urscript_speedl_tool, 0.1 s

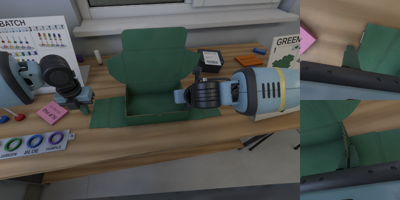R 136 418 353, -8 77 63, 99 0 12, 3. L -262 433 281, 0 100 0, 99 0 11, 0. Base. Camera 1205, 0 79 62, 100 0 0

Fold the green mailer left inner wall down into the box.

speedl(in_tool([0.002, 0.000, 0.000, 0.01, -0.13, 0.01]), a=5) # right
rq_move(247) # right
speedl(in_tool([0.002, 0.044, -0.035, 0.00, 0.00, 0.00]), a=5) # left
rq_move(254) # left
set_base([0.000, 0.000, 0.00])
